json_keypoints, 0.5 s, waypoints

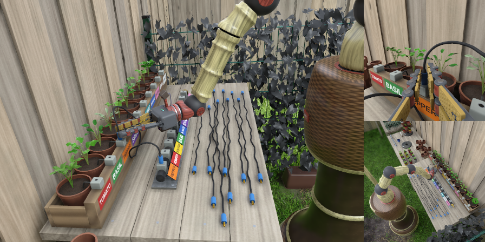R 838 233 136, 80 60 -4, 60 -80 1, 12. Base. Camera 524 1026 579, 13 -88 -45, -99 -11 -7
{"arm": {"points": [741.6, 161.6, 141.1, 828.3, 245.9, 135.7, 847.3, 220.4, 136.2]}, "base": [0.0, 0.0, 0.000]}

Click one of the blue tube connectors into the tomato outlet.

{"arm": {"points": [740.7, 161.1, 142.3, 824.4, 249.4, 136.7, 849.5, 215.7, 137.3]}, "base": [0.0, -0.1, 0.000]}
